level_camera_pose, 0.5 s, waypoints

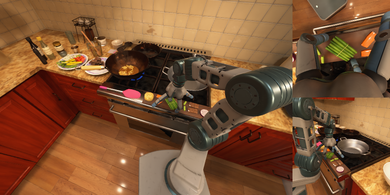R 163 569 424, 0 100 0, -26 0 97, 103, tips 0 -61 158, 124 0 138, 0 61 158, -124 0 138. Base. Camera 1529, 0 78 63, 100 0 0
R541642356500600500474500597103t500500500i500500500m500500500r500500500 B500500500

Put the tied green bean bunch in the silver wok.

R541642356500600500474500597094t500509500m500501500
